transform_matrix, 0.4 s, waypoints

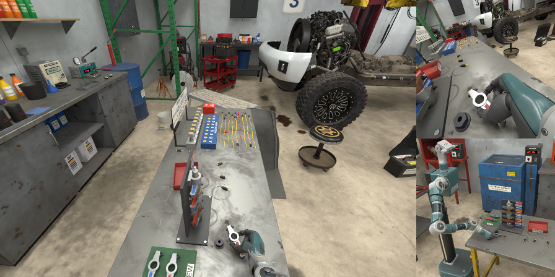R 513 -110 817, 51 57 -64, 75 -66 1, 18, tips 14 22 124, 16 65 126, 7 45 63, -10 43 56, -22 42 51. Base. Camera 142 -4 1508, 84 0 -55, 0 -100 0
matrix: 0.423 0.749 0.511 0.513 0.486 -0.663 0.569 -0.110 0.765 0.007 -0.644 0.817; gripper: 0.018; thumb: 0.014 0.022 0.124; index: 0.016 0.065 0.126; middle: 0.007 0.045 0.063; ring: -0.010 0.043 0.056; little: -0.022 0.042 0.051
base: 0.000 0.000 0.000

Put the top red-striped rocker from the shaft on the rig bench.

matrix: 0.425 0.747 0.511 0.513 0.485 -0.665 0.568 -0.110 0.765 0.006 -0.645 0.814; gripper: 0.003; thumb: 0.018 0.040 0.120; index: 0.018 0.047 0.120; middle: 0.007 0.045 0.062; ring: -0.010 0.043 0.055
